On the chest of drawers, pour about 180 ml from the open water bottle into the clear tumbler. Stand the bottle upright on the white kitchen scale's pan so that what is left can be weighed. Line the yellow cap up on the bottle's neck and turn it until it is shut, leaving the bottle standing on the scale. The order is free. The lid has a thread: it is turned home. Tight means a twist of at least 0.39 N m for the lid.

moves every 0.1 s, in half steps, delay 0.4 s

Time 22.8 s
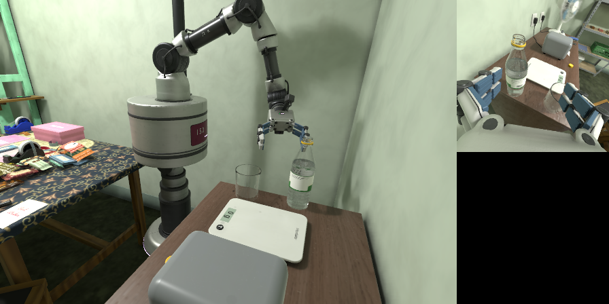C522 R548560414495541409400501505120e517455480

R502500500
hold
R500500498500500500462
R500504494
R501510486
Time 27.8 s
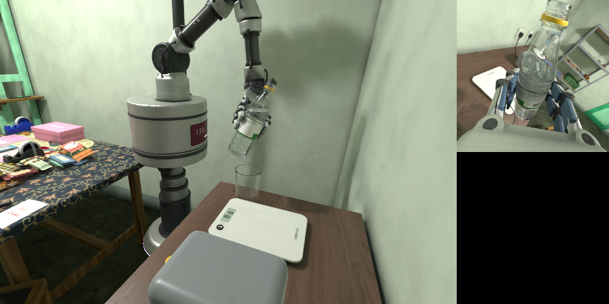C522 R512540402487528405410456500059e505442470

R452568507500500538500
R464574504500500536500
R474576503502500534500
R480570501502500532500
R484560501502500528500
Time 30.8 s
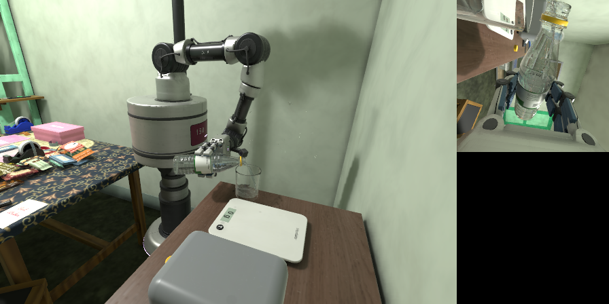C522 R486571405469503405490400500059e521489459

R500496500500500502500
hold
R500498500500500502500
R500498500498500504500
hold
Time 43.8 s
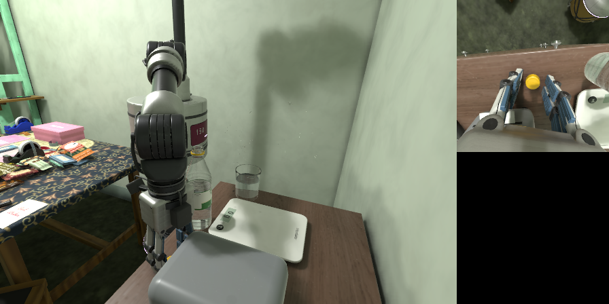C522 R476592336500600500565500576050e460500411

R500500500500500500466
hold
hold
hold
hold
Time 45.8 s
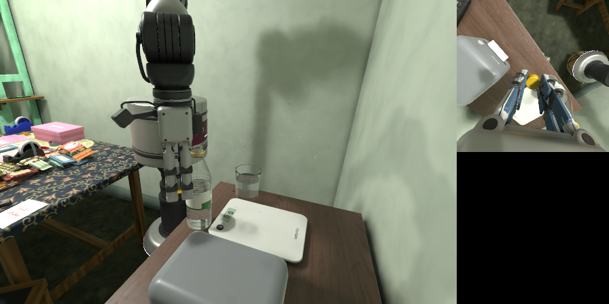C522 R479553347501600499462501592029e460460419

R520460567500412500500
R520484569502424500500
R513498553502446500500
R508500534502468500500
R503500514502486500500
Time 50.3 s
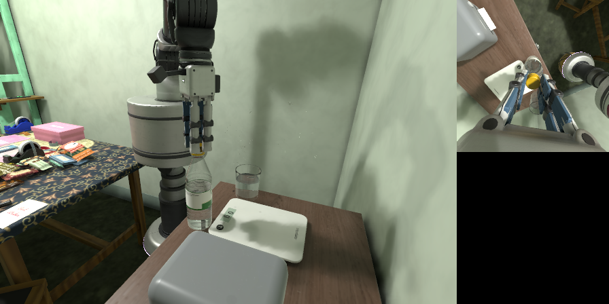C522 R485541369500600500464500593029e462436437

R496520502500604500500
R496520502500604502500
R498520502500604502500
R496520502502602502500
R496518502502602502500
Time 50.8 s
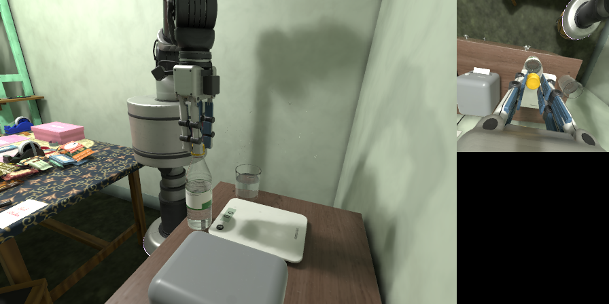C522 R485541369501600500552500586029e462436437

R496518502500602502500
R496518504500602502500
R496518504502604502500
R498518502502604502500
R498518502502602502500
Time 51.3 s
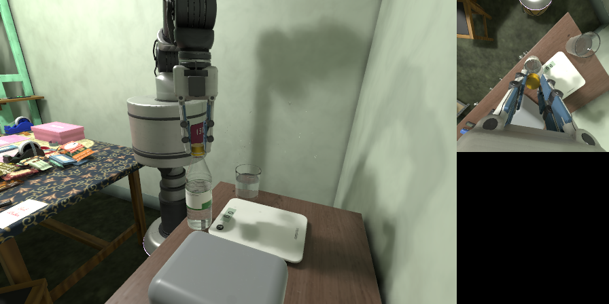C522 R485541369500600500599500510029e462436436

R498518504502602502500
R498518504502602502500
R498516504502600502500
R498512504502582502500
R498508502500558502500
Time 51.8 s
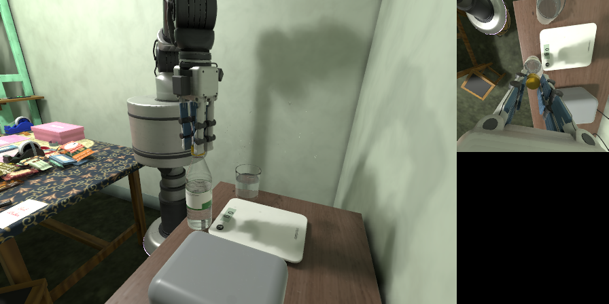C522 R485541369500600500569500427029e462436437

R500508502500532502500
hold
hold
hold
R498504500502500500510
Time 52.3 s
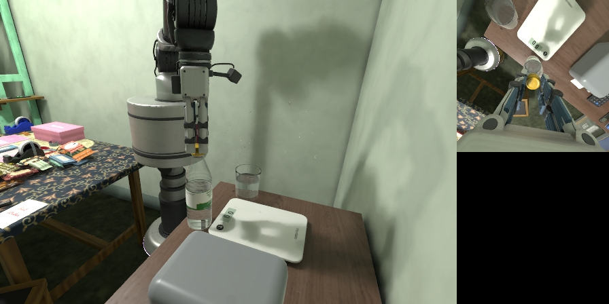C522 R485541370500600500505500400029e462436437

R500500500502500500509
R500492500
R500486500
R500484498498500500500
R500486498
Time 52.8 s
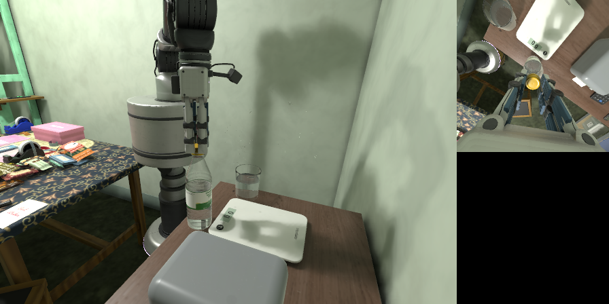C522 R485541370500600500504500400032e462436437

R502490498
hold
R500500500
hold
R498500500500500500484
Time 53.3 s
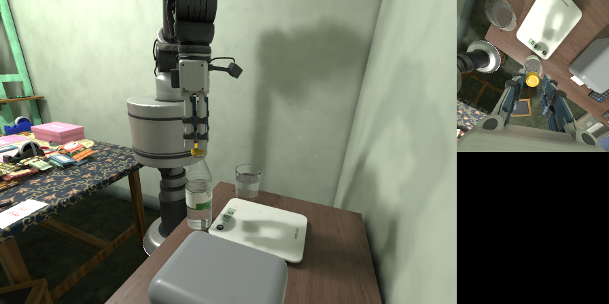C522 R485538370500600500504500400038e462435438

R498500500
R496502500
R496504502
R498508502
R500514500
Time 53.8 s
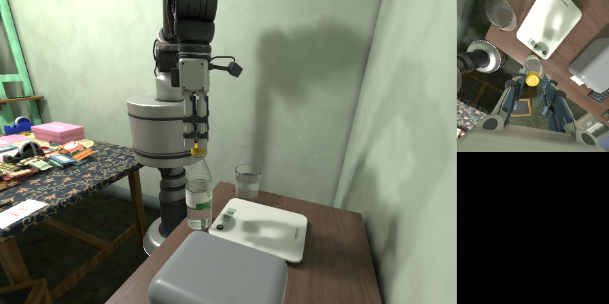C522 R485538369500600500504500400033e461435438

R500518500502500500500
R500524502
R500530502
R500532502
hold
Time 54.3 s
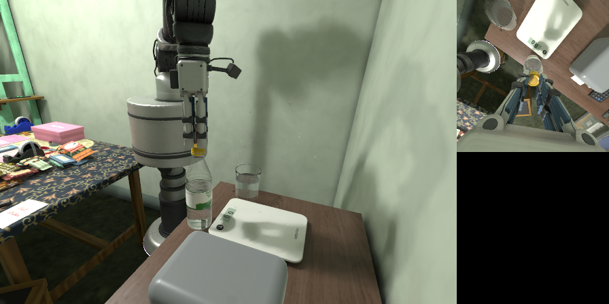C522 R484539370500600500504500400022e461435438

hold
R500536502
R500542504504500502500
R500546504
R500550504504504502497
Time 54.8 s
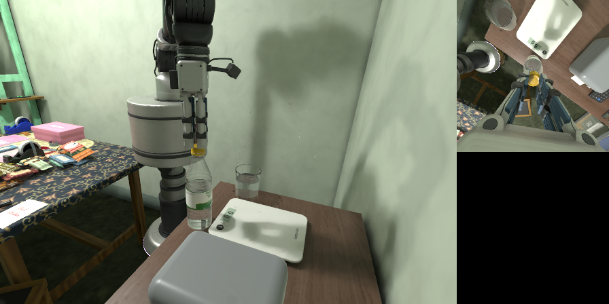C522 R484539370500600500504500400022e461435437

R498552504504518502508
R498554504504538502500
R498554504506556502500
R498554504504568502500
R498554504504566504490
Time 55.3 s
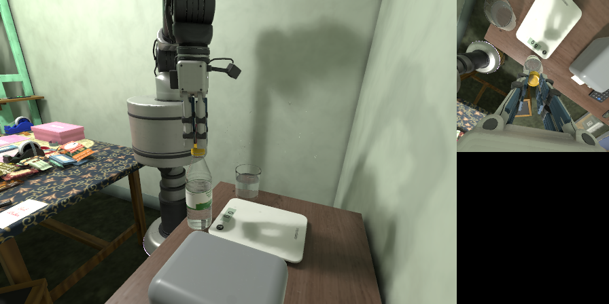C522 R484539370500600499499499400022e461435437

R496554506506554504500
R498554506506532502500
R498554506506514502505
R498554506506504502505
hold
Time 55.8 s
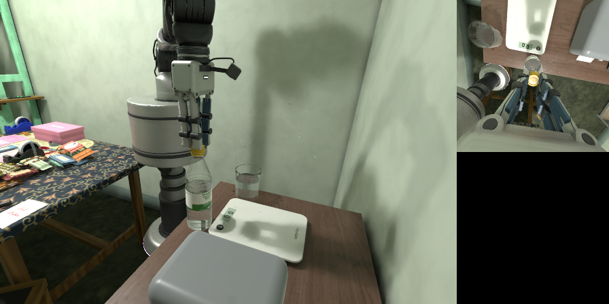C522 R484539369501600499455499411021e461435437

hold
hold
hold
R498550506506514504500
R498550506506528504500
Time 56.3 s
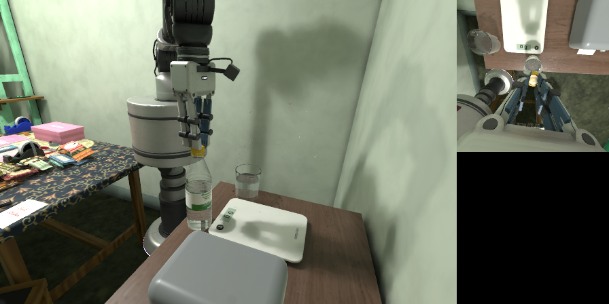C522 R484539369501600499447500415020e461435437

R498550506506536502500
R498550506506536502500
R496550506506526502500
R498550508
hold
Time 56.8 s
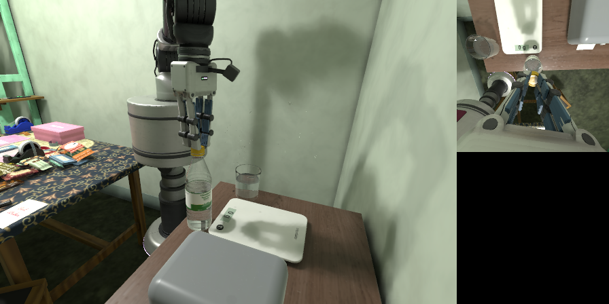C522 R484539369500600499435499424021e462436437

hold
hold
hold
hold
hold
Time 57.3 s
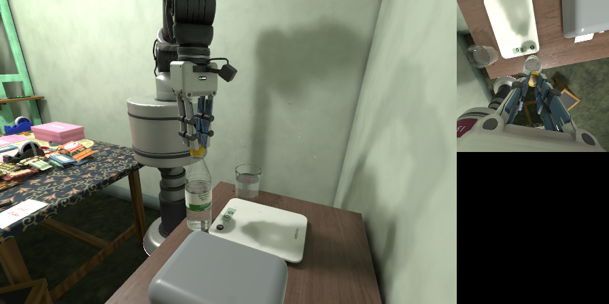C522 R484539369500600499428499431021e462435437

hold
R498554508
R498556508
hold
hold
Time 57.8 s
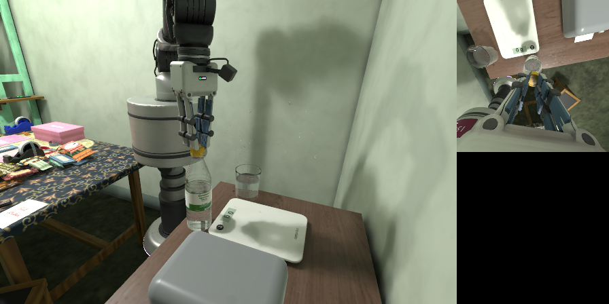C522 R484539369500600499428499431021e462435437

R496556508508510502500
R496556508508518502500
R498556508506516502500
R498556508506510502500
hold
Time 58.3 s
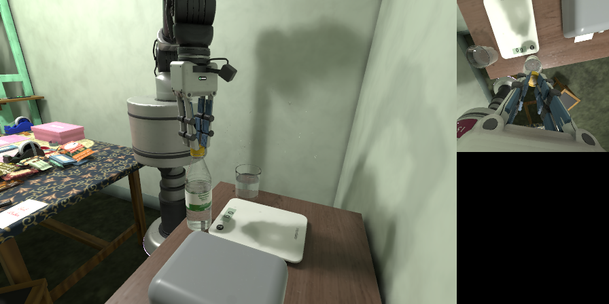C522 R484539369500600499427499431021e462435437

hold
R498540506
R498522502506504502500
R500508500504504500500
R500494500502502500503
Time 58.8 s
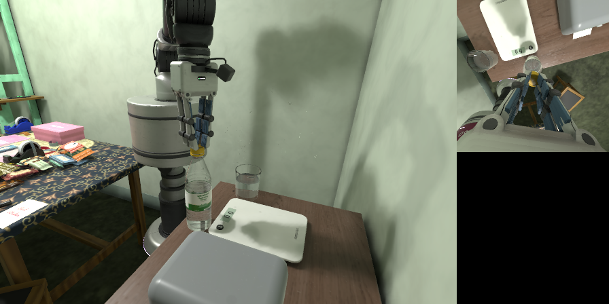C522 R484539369500600498423499437021e462435437

R500484502
R500480500
R500486500
hold
hold
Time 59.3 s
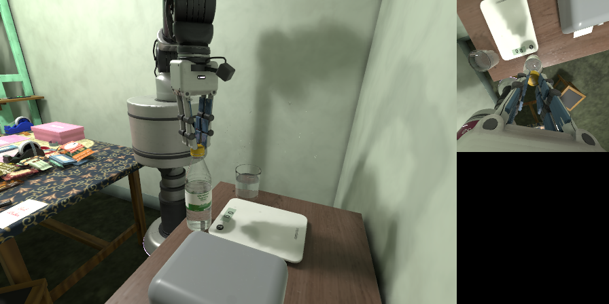C522 R484538369500600500422500437024e461435438

hold
R498502502496498496530
R496502502492494492500
R492500502487488485500
R492498502483482477500
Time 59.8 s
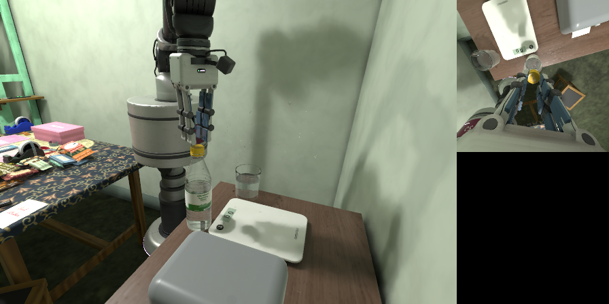C522 R484536369500600500422500438024e461434438

R490500505478478469500
R488500507474474465500
R486500507472474466500
R484498505472476468500
R486498505472476468500
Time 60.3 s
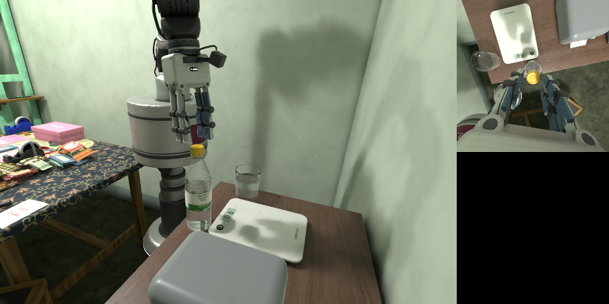C522 R483536370514599490429503430048e457430442

R488500505474476467500
R494508500479480475500
R504518494485486483500
R516528491491492490500
R520534491
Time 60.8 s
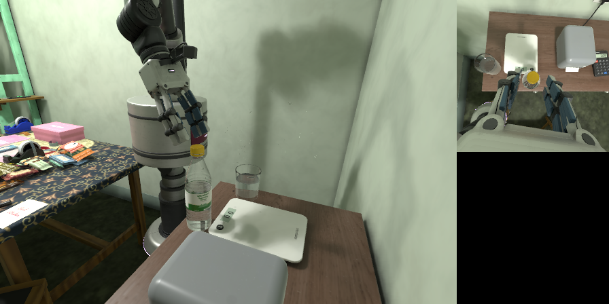C522 R480536371546585474448503415054e446424447

R518532493
R516526493
R510514495
hold
hold
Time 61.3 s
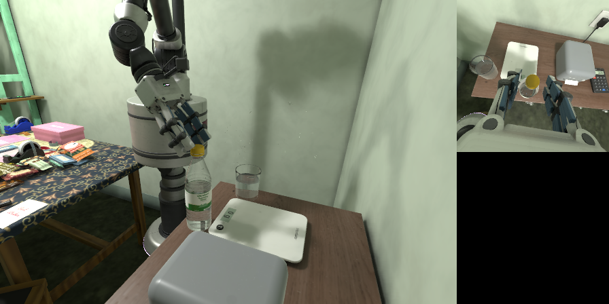C522 R482542370558577471456500410054e443429441

R500500500500500500460
R500500500500500500460
R500500500500500500460
R500500500500500500460
R500500500500500500460
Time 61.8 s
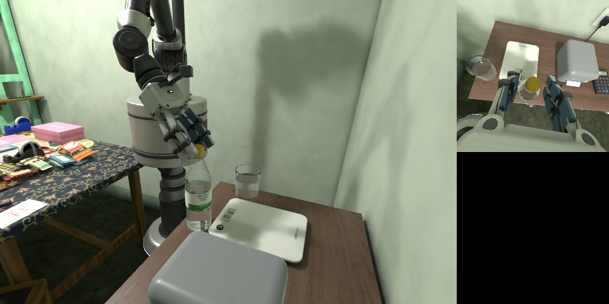C522 R484544369558577471455500410054e444431439

R500502500500500500464
hold
hold
hold
hold
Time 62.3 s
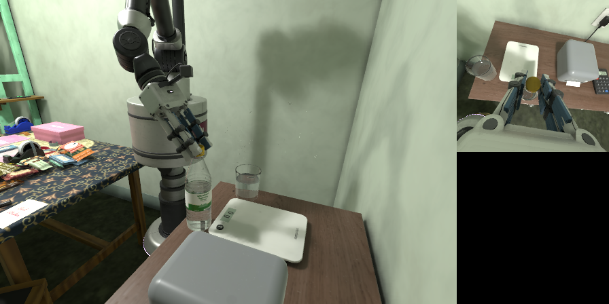C522 R484544369558576471455500410030e444431439

hold
hold
R500492500
R500480500
R502456500
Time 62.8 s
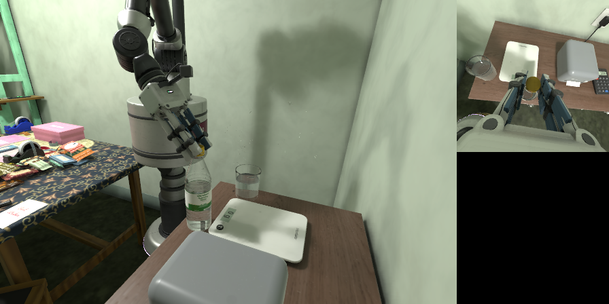C522 R484544369558576471455500410029e444431439

R510442499500498500500
R538446494500494500500
R570464490500488498500
R593484487500484498500
R601496486500484498500
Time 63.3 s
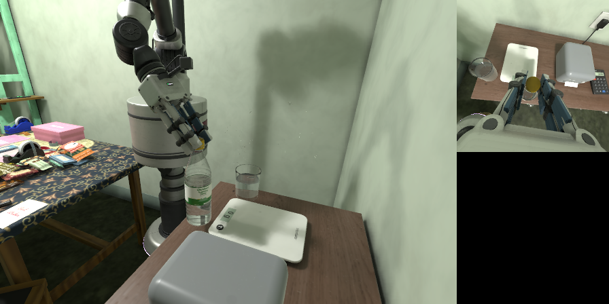C522 R484537369557577471456500410029e444427443

R599498486498484500500
R599498486498484500500
R595498486498484498500
R587502487500486498500
R564514490500490498500
